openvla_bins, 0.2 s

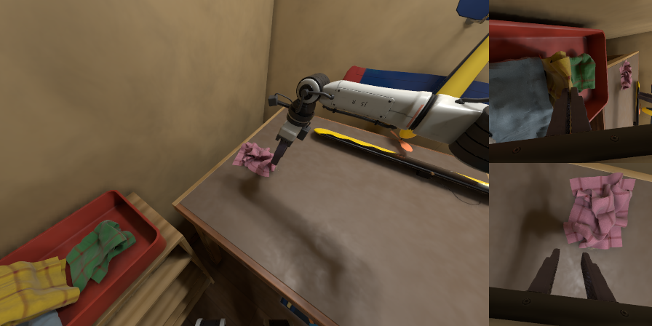R 121 -21 594, -17 61 77, 53 -60 60, 40. L -503 260 306, 44 1 90, 37 -92 -17, 4. Base. Head 0 45. Camera 1307, 0 -71 -71

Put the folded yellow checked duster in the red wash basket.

128 128 128 128 128 128 79 119 146 126 127 127 129 2 128 128 128 128 128
